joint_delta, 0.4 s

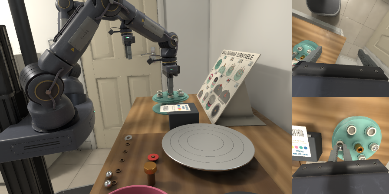R joints -26 51 -10 74 -12 63 32, 547 -41 112, 0 0 -100, 11 99 0, 16. L joints -16 7 -12 98 -19 78 8, 402 264 267, 0 0 -100, 0 100 0, 110. Torso joints 466. Base. Camera 282 -843 329, 17 95 -28, 98 -20 -8

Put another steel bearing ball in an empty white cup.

R504508499507499485500514 B500500500
